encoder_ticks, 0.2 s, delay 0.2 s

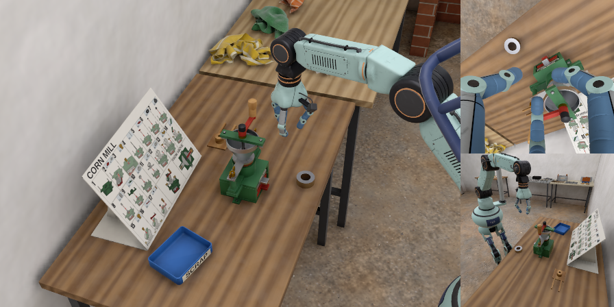R joints -6 34 57 -1 81 -48, 597 64 1101, 0 0 -100, 58 82 0, 43, tips 0 -30 147, 25 15 146, -25 15 146. Torso joints 274. Base. Camera -218 912 2075, 58 -45 -67, -65 -75 -6
1975,2440,2698,2035,2966,1501,43,0,-30,147,25,15,146,-25,15,146,274,0,0,2048

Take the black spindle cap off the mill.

1974,2434,2706,2034,2963,1502,44,0,-30,146,26,15,146,-26,15,146,274,100,17,2067
